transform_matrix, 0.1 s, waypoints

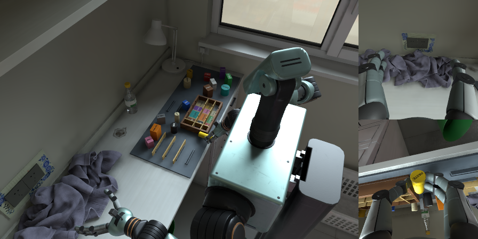R 311 -416 50, 51 1 -86, 12 99 8, 21, tips 0 -19 145, 12 19 147, -12 19 146. L 481 247 316, 98 0 -19, 0 -100 0, 126, tips 0 75 145, 12 -74 147, -12 -74 147. Base. Camera 42 474 1210, 30 -60 -74, -90 -44 -1
right matrix: -0.850 0.117 0.514 0.311 0.141 0.990 0.009 -0.416 -0.508 0.080 -0.858 0.050; gripper: 0.021; thumb: 0.000 -0.019 0.145; index: 0.012 0.019 0.147; middle: -0.012 0.019 0.146
left matrix: 0.191 -0.003 0.982 0.481 0.001 -1.000 -0.003 0.247 0.982 0.002 -0.191 0.316; gripper: 0.126; thumb: 0.000 0.075 0.145; index: 0.012 -0.074 0.147; middle: -0.012 -0.074 0.147
base: 0.000 0.000 0.000

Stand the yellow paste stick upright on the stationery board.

right matrix: -0.867 0.321 0.381 0.317 0.383 0.919 0.098 -0.410 -0.318 0.231 -0.919 0.060; gripper: 0.007; thumb: 0.000 -0.006 0.140; index: 0.012 0.008 0.143; middle: -0.012 0.009 0.143
left matrix: 0.198 -0.002 0.980 0.481 0.001 -1.000 -0.002 0.247 0.980 0.002 -0.198 0.316
